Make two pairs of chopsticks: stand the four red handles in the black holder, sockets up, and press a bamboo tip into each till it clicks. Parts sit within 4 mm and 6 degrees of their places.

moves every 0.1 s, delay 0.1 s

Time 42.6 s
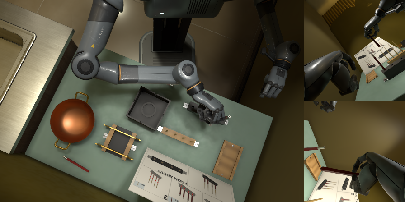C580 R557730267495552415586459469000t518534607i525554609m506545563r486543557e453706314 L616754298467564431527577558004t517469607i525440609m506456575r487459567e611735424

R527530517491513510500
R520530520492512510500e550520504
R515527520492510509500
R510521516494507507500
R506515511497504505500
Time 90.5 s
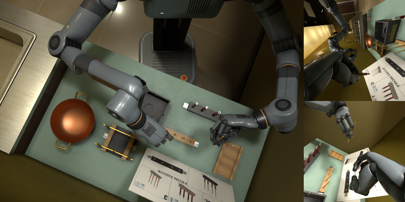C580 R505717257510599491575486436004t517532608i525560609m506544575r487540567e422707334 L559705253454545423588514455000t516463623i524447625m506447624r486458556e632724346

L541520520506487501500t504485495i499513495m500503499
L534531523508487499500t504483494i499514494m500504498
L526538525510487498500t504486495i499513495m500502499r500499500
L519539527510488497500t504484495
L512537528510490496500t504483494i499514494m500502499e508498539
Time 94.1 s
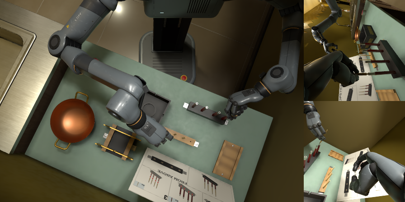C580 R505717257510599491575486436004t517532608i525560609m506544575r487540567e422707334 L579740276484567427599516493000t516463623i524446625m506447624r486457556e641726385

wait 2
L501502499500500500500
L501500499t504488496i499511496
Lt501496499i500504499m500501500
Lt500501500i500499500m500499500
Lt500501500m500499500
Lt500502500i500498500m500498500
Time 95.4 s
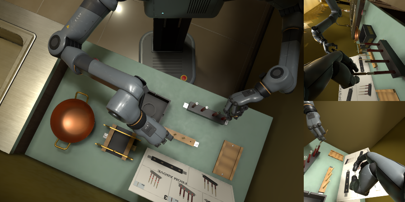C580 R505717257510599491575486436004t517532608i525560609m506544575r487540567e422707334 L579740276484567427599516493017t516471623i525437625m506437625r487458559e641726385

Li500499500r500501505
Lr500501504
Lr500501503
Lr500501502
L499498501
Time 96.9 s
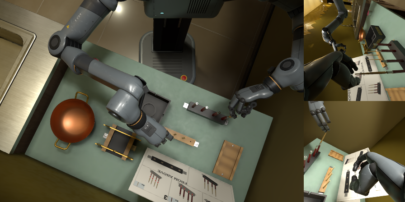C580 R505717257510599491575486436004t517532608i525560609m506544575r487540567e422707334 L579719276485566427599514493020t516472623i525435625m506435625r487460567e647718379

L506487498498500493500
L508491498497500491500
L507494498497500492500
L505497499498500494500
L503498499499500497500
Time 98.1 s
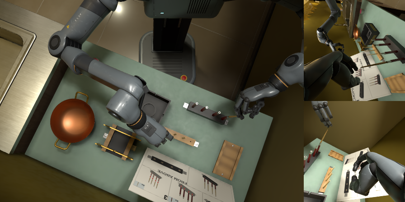C580 R505717257510599491575486436004t517532608i525560609m506544575r487540567e422707334 L582715274495564424600500493020t516472623i525435625m506435625r487460567e650712375

L498507497
L499506499
L500505500
L500503501
hold
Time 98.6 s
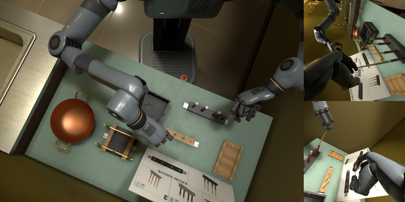C580 R505717257510599491575486436004t517532608i525560609m506544575r487540567e422707334 L581719272495564424600500493020t516472623i525435625m506435625r487460567e649713375

L500500500
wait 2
L500496500
L500492500
L500491500
L500491501
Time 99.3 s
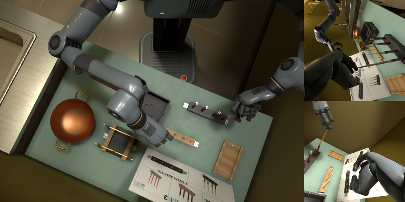C580 R505717257510599491575486436004t517532608i525560609m506544575r487540567e422707334 L581717272495564424600500493020t516472623i525435625m506435625r487460567e650712375

L500491501
L500492502
hold
L501499501
hold
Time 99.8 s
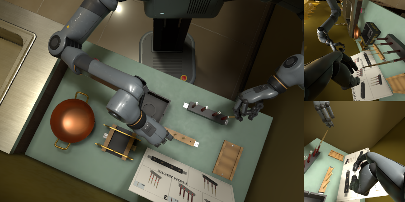C580 R505717257510599491575486436004t517532608i525560609m506544575r487540567e422707334 L581713273495564424600500493020t516472623i525435625m506435625r487460567e650711374

hold
hold
L500499500
L500502500
L500508500
L500511500
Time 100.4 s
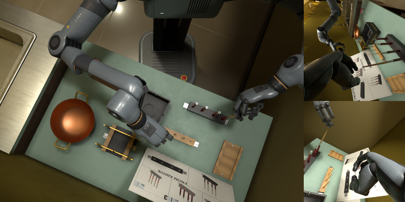C580 R505717257510599491575486436004t517532608i525560609m506544575r487540567e422707334 L582715273495564424600500493020t516472623i525435625m506435625r487460567e650711375

L500509500
L500506500
L500506500
L500505500
hold
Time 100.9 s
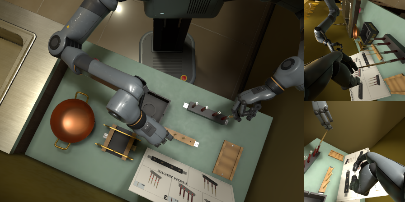C580 R505717257510599491575486436004t517532608i525560609m506544575r487540567e422707334 L582718273494564423600500493020t516472623i525435625m506435625r487460567e650713376

hold
L500502500500500499500
Li500499500
hold
Li500498500
L501502500
L502502501i500498501
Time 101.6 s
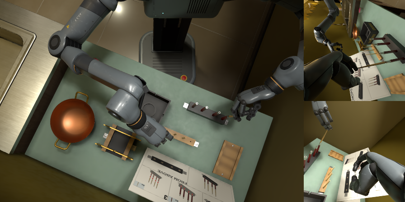C580 R505717257510599491575486436004t517532608i525560609m506544575r487540567e422707334 L582718273495564423600500493020t516472623i525435624m506435625r487460567e650713376

L503502502i500498501
L503502503
L503502503
L503503502
L503503502
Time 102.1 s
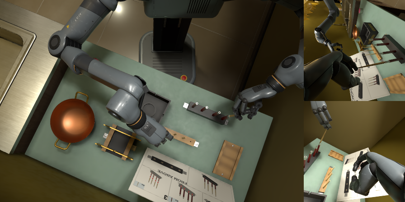C580 R505717257510599491575486436004t517532608i525560609m506544575r487540567e422707334 L583718275495564423600500493020t516472623i525435625m506435625r487460567e650713378

L503503502
L503502502
hold
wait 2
L500504499
L500505500
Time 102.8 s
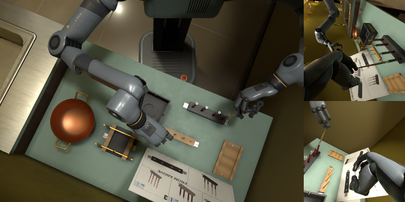C580 R505717257510599491575486436004t517532608i525560609m506544575r487540567e422707334 L584718275495564423600500493020t516472623i525435625m506435625r487460567e650713380

L500506500
L501507499
L501508499
L501508499
L500508499
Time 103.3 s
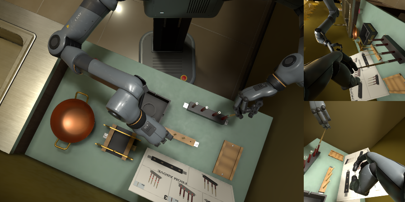C580 R505717258510599491575486436004t517532608i525560609m506544575r487540567e422707334 L584719276494563423600500493019t516472623i525437624m506435625r487460567e649713380

Li500496501
L501506498
Li500496501
Li500496501
Li500495501
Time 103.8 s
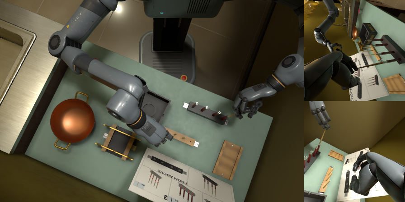C580 R505717257510599491575486436004t517532608i525560609m506544575r487540567e422707334 L584720276495564423600500493020t516472623i525436624m506435625r487460567e649714380

L501503499
L501493499
L500483498i500497501
L498479496500505500500i500501500
L496483493500510501500i500503500
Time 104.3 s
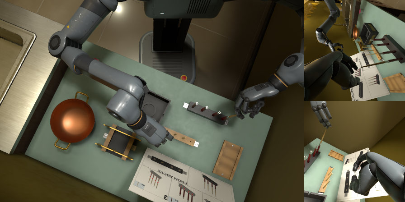C580 R505717257510599491575486436004t517532608i525560609m506544575r487540567e422707334 L583714275493564424600500490022t516472623i525432625m506435625r487460567e650711377

L491491489501514501500i500503499
L485498485501517501500e491507466
L476507483501519501500e486511462
L467514483501519501500e482512461
L462521484501518501500
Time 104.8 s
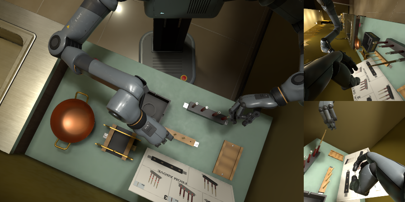C580 R506717257510599491575486436004t517532608i525560609m506544575r487540567e422707334 L572715267468565431591502460020t516472623i525435624m506435625r487460567e645715358

L460527485500518501500
L462533487500517502500
L466538489501516502500
L471543491501515501500
L475546494500514500500
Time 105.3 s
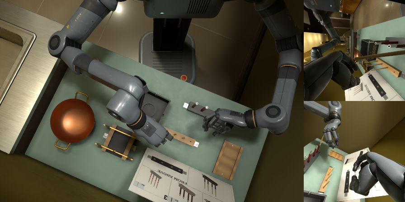C580 R505717257510599491575486436004t517532608i525560609m506544575r487540567e422707334 L552734261446565446574505433020t516472623i525435624m506435625r487460567e630723342

L481549497500513500500
L486551499501512501500
L491548500501511501500
L495542501500510500500
L498532502500507500500
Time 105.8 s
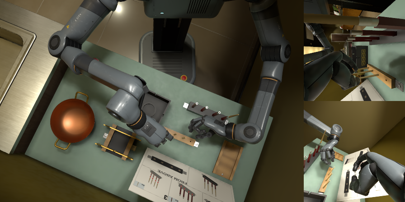C580 R505717257510599491575486436004t517532608i525560609m506544575r487540567e422707334 L545759260435564460556507418020t516472623i525435624m506435625r487460567e619728336

L499521501500504500500
L499511501
Le496503500
L500501500
hold
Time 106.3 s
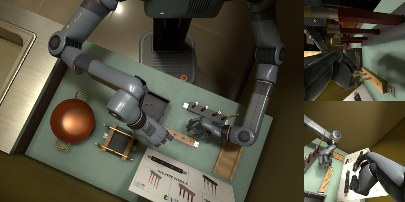C580 R505717257510599491575486436004t517532608i525560609m506544575r487540567e422707334 L544766261433564463553507416020t516472623i525435624m506435625r487460567e616729336

hold
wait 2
L495504497500501500500
L489510494
L486512492
L487511492
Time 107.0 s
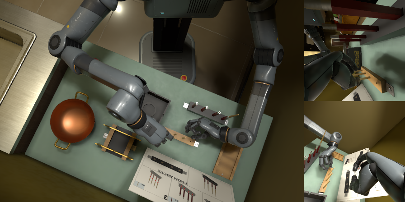C580 R505717257510599491575486436004t517532608i525560609m506544575r487540567e422707334 L541768259433564464553507415020t516472623i525435624m506435625r487460567e612729333

L489509493
L491506494
L491505495
L492504496
L495502498
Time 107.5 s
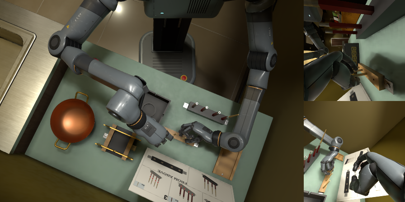C580 R505717257510599491575486436004t517532608i525560609m506544575r487540567e422707334 L535772255433564463553507415020t516472623i525435624m506435625r487460567e606729329

hold
hold
Lt500496500i500504500m500505500
L500500500
Li500504500m500505500
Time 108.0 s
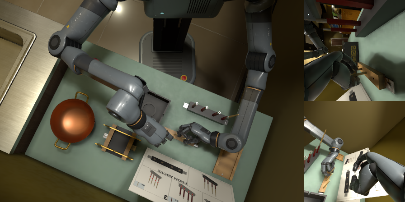C580 R505717257510599491575486436004t517532608i525560609m506544575r487540567e422707334 L535773255433564463553507415017t516470623i525436624m506437625r487460567e606729329

Lt500496500i500504500m500505500
Li500504500m500505500
Lt500497500i500504500m500505500
Lt500496500i500505500m500506500
Lt500496500i500505500m500505500
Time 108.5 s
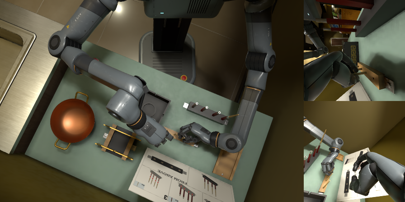C580 R505717257510599491575486436004t517532608i525560609m506544575r487540567e422707334 L535773255433564463553507415005t517465623i524442625m506445625r487460567e606729329

Lt500496500i500505500
Lt501497499i500502499m500502499
Lt502490496i500504498m500504497r500500498
Lt502483493i499507496m500507495r500500497
Lt502483493i499509496
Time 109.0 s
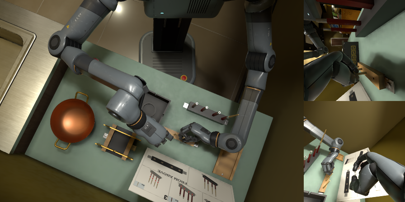C580 R505717257510599491575486436004t517532608i525560609m506544575r487540567e422707334 L535773255433564463553507415000t517463623i524444625m506449624r487460566e606729329

Lm500506497r500500497
Lr500500497
Li499510497
Lr500500497
L500498500
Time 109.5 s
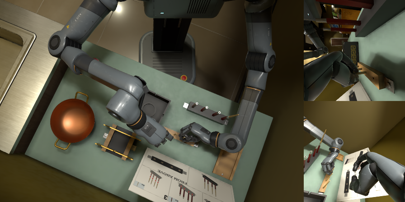C580 R505717257510599491575486436004t517532608i525560609m506544575r487540567e422707334 L535773255433564463553506415000t516462622i524444625m506450623r487460561e606729329

L500496500
L500493500i499510496r500499497
L500490500
L500488500
L500488500
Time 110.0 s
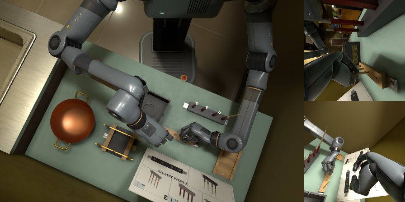C580 R505717257510599491575486436004t517532608i525560609m506544575r487540567e422707334 L535769255433564463553506415000t516462622i524445625m506450623r487459558e607728329

L500489500m500504498r500499499
L500491500
L500494500
hold
hold
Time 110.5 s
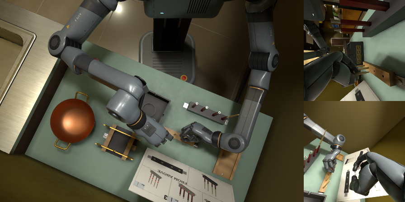C580 R505717257510599491575486436004t517532608i525560609m506544575r487540567e422707334 L535765255433564463553507415000t516462622i524445625m506450623r486457557e608727329

hold
L506490503502499497500
L513479507503498493500
L518468512504497489500
L520461515505496488500
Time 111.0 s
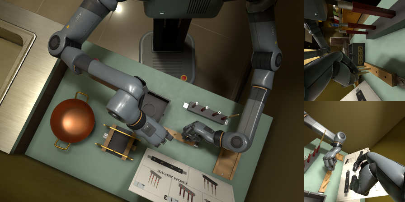C580 R505717257510599491575486436004t517532608i525560609m506544575r487540567e422707334 L538759257439570464555505417000t516462622i524445625m506450623r486457557e615724330

L520456518504493488500e528485506
L518455520502491490500
L517456523500488494500i499511496m500503499
L518460525498485498500
L520471524497484502500
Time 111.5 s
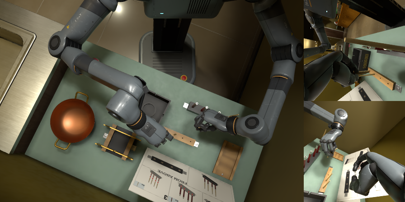C580 R505717257510599491575486436004t517532608i525560609m506544575r487540567e422707334 L549736267459580457570497428000t516462622i524445625m506450624r486457557e632716338

L522484521496484505500
L525496518495484508500
L526503515495485509500
L525509512495487509500
L523511510496489508500e504513546
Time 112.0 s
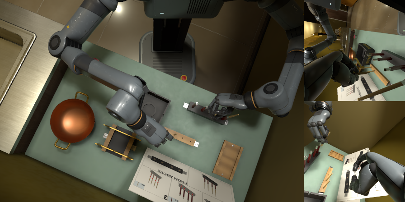C580 R505717257510599491575486436004t517532608i525560609m506544575r487540567e422707334 L562731277466572439588501452000t516462622i524445625m506450624r486457557e644719364

L517509507497491506500
L511506504498494504500
L506504501
hold
L500500500500500500500
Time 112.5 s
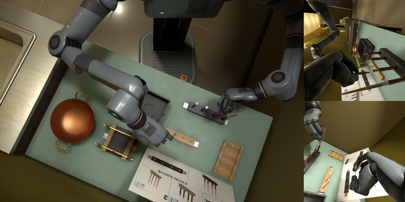C580 R505717257510599491575486436004t517532608i525560609m506544575r487540567e422707334 L569734280467566433592507462000t516462622i524445625m506450624r486457557e644722375

hold
hold
L500503501500500501500
L499507502500500502500t504485495i499512495
L499508502500500502500
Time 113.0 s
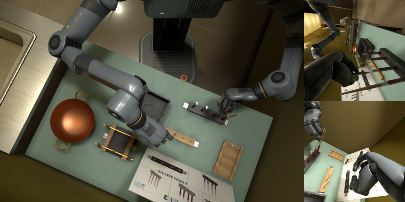C580 R505717257510599491575486436004t517532608i525560609m506544575r487540567e422707334 L569735280466566433592509462000t516462622i524445625m506450624r486457557e643723376

L500506501
L500505500500500501500
L500505500
L500505500
L500504500
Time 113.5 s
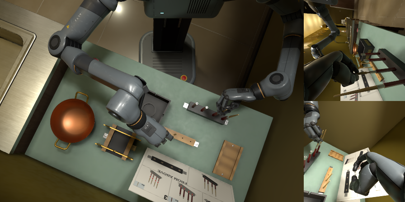C580 R505717257510599491575486436004t517532608i525560609m506544575r487540567e422707334 L569738280465565433592510462000t517462623i524445625m506450624r486457556e642725377

L500503500
hold
hold
L500503500
L500504500
L500505500
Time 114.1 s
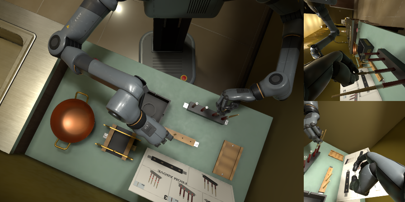C580 R505717257510599491575486436004t517532608i525560609m506544575r487540567e422707334 L569739280465565432592510462000t516462623i524445625m506450624r486457556e642725377

L500506500
hold
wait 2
L501502500
L501501500500500500500t503488496i499509496m500502499
L500501500t501496499i500503499m500501500
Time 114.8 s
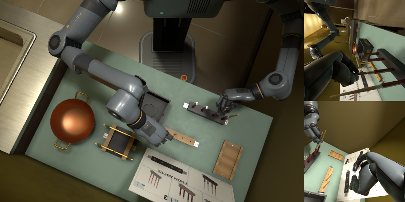C580 R505717257510599491575486436004t517532608i525560609m506544575r487540567e422707334 L569740280465565432592510462000t516462623i524445625m506450624r486457556e642725378

Lt500501500i500499500m500499500
Lt500501500i500499500m500499500
Lt500502500i500498500m500498500
Lt500502500i500498500m500497500
Lt501506500i501494500m500492500r500501502
Lt501509500i501492500m500488500r500501505
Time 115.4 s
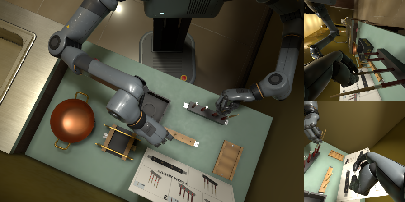C580 R505717257510599491575486436004t517532608i525560609m506544575r487540567e422707334 L569740280465565432592510462003t515464623i524442625m506447625r486457556e642725378

Lt501506500i501494500r500501505
Lr500501505
Lr500501505
Lr500501505
L500498500
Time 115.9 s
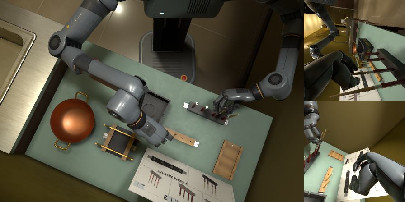C580 R505717257510599491575486436004t517532608i525560609m506544575r487540567e422707334 L569740280465565432592510462020t517472623i525435625m506435625r487459563e642725378

L500490500
L500481500
L500477500
L500476500
L499476500
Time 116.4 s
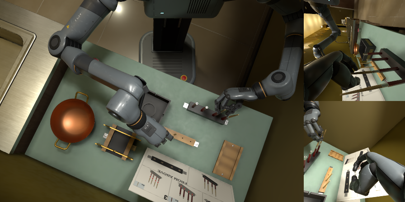C580 R505717257510599491575486436004t517532608i525560609m506544575r487540567e422707334 L569733280465565432592510462020t517472623i525435625m506435625r487460567e644723376

L500476500
L500476500
L500477500499500500500
L504479498498500497500e504492493
L508483496497500495500
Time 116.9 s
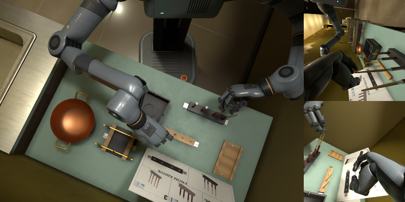C580 R505717257510599491575486436004t517532608i525560609m506544575r487540567e422707334 L569720280465565432592510462020t517472623i525435625m506435625r487460567e646718372

L508488496497499495500
L507492497498499495500
hold
L502498499499500499500
hold
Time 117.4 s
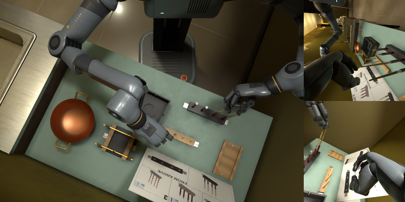C580 R505717257510599491575486436004t517532608i525560609m506544575r487540567e422707334 L573715279471565429593501463020t517472623i525435625m506435625r487460567e649713370

hold
hold
L496504499
L493507498
L494507498
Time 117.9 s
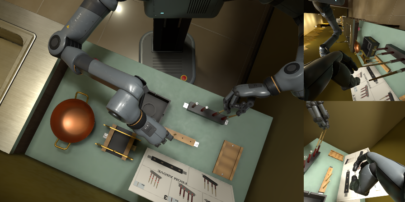C580 R505717257510599491575486436004t517532608i525560609m506544575r487540567e422707334 L571716278471564429593500463020t517472623i525435625m506435625r487460567e648714369

L497507499
L499506500
L500505501
L500503501
L500503500
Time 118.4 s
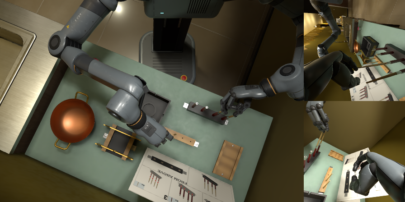C580 R505717257510599491575486436004t517532608i525560609m506544575r487540567e422707334 L570718278471564429593500463020t517472623i525436624m506435625r487460567e648715370

Li500499500
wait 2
L502502500i500498501
L504502500
L505503500
L505503501
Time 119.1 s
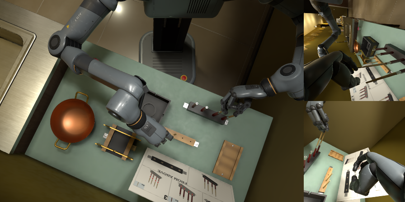C580 R505717257510599491575486436004t517532608i525560609m506544575r487540567e422707334 L571718278471564429593501463020t517472623i525435625m506435625r487460567e648715371

L505503500
L504503500
L504503500
L504503500i500498500
hold
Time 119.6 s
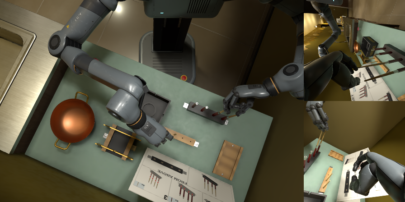C580 R505717257510599491575486436004t517532608i525560609m506544575r487540567e422707334 L573718278471564429593501463020t517472623i525435625m506435625r487460567e648715372

hold
L501503500
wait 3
L500504499
L500505499
L500506500
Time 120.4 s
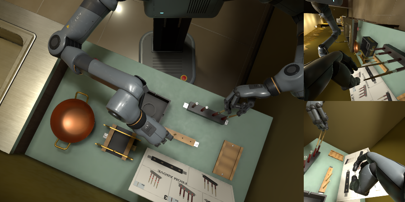C580 R505717257510599491575486436004t517532608i525560609m506544575r487540567e422707334 L574719278471564429593501463020t517472623i525435624m506435625r487460567e648715372

L500506500
L500503500500500499500i500500501
L500503500i500501500
L499503501
hold
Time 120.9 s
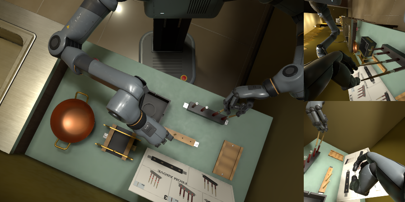C580 R505717257510599491575486436004t517532608i525560609m506544575r487540567e422707334 L574721278472564429593500463021t517472623i525434625m506435625r487460567e648715372

L500501500
hold
hold
hold
L500495501
